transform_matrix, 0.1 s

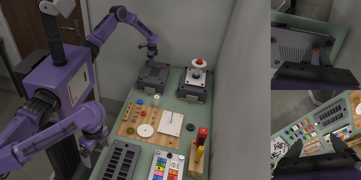R 369 -330 374, 0 0 -100, 29 96 0, 94. L 345 665 112, 0 0 -100, -1 100 0, 26. Base. Camera 628 -732 1092, -21 72 -66, 96 29 1
right matrix: -0.956 0.292 0.000 0.369 0.292 0.956 0.002 -0.330 0.000 0.002 -1.000 0.374; gripper: 0.094
left matrix: -1.000 -0.008 0.000 0.345 -0.008 1.000 0.000 0.665 0.000 0.000 -1.000 0.112; gripper: 0.026
base: 0.000 0.000 0.000

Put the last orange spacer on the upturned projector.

left matrix: -1.000 -0.008 0.000 0.356 -0.008 1.000 -0.001 0.634 0.000 -0.001 -1.000 0.139
